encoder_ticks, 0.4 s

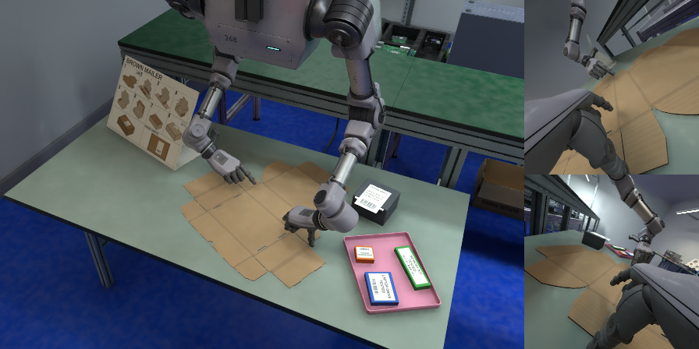R joints -46 0 103 58 -71 -100, 0 -93 27, -19 31 -93, 25 93 26, 67, tips 19 -8 124, 26 104 124, 5 43 74, -11 40 66, -27 38 59. L joints -29 10 99 59 -85 -116, 130 178 23, 1 -24 -97, 25 94 -23, 75, tips 15 16 121, 26 -104 124, 5 -43 74, -11 -40 67, -27 -38 59. Torso joints 657. Base. Camera 1083 508 1112, -69 -33 -65, -44 90 1
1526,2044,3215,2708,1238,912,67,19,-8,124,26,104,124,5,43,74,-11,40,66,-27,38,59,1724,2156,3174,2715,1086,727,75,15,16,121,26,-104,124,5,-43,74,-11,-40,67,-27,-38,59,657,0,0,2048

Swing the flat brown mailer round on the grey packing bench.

1571,2103,3217,2758,1249,870,73,6,-13,121,26,104,124,5,43,75,-11,40,66,-27,37,60,1717,2136,3178,2712,1106,766,57,15,6,125,26,-104,124,5,-43,75,-11,-40,67,-27,-37,60,656,0,0,2048
